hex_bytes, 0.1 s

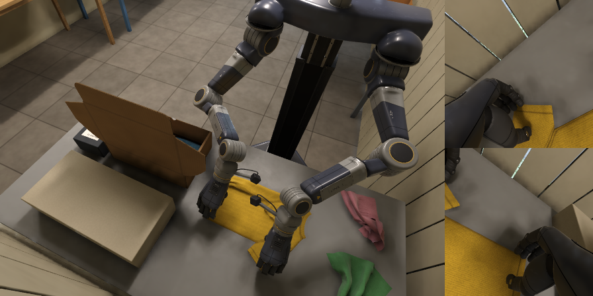R 8 826 333, 1 100 0, -52 0 -85, 37, tips 15 21 124, 21 73 126, 4 73 125, -13 73 122, -28 75 109. L 163 826 180, 1 100 0, 40 -1 91, 37, tips 15 -21 125, 21 -73 125, 4 -73 125, -12 -73 122, -27 -75 109. Base. Camera 1642, 3 81 59, 100 -4 0

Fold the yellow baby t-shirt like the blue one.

80280A8298008008009D18008008008008008008008008008008008008008008008097F681F8008008009C4800800800800800800800800800800800800800800800800800800
